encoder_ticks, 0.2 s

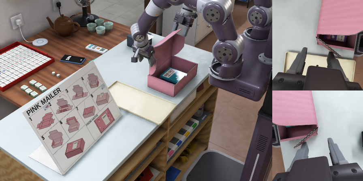R joints 8 16 54 73 39 41 -130, 472 -155 181, 9 40 -91, 100 -1 9, 53. L joints 8 25 37 87 42 38 -135, 470 153 181, 8 -41 -91, -100 1 -9, 54. Torso joints 787. Base. Camera -316 1322 1074, 47 -64 -61, -81 -59 -1
2142,2230,2667,2884,2493,2515,571,53,2139,2330,2469,3036,2531,2480,512,54,787,0,0,2048

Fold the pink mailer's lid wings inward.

2095,2215,2678,2897,2518,2491,592,53,2091,2317,2480,3048,2559,2457,532,54,787,0,0,2048
